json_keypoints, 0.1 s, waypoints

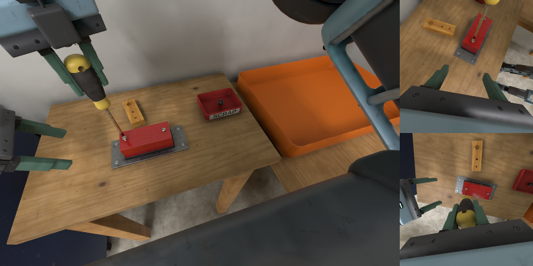R 476 90 227, 1 2 -100, 43 -90 -1, 31. L 450 205 108, 15 -55 -82, -96 -26 0, 80. Base. Camera 198 -22 399, 56 -17 -81, -30 -96 0
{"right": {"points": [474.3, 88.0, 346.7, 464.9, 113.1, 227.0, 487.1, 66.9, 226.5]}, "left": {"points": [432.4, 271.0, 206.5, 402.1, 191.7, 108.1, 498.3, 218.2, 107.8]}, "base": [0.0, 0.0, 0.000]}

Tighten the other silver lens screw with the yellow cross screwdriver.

{"right": {"points": [474.8, 86.3, 347.0, 466.7, 94.5, 227.1, 484.6, 85.6, 227.0]}, "left": {"points": [432.6, 270.4, 206.8, 401.7, 192.1, 107.7, 498.1, 217.6, 107.7]}, "base": [0.2, 0.1, -0.001]}
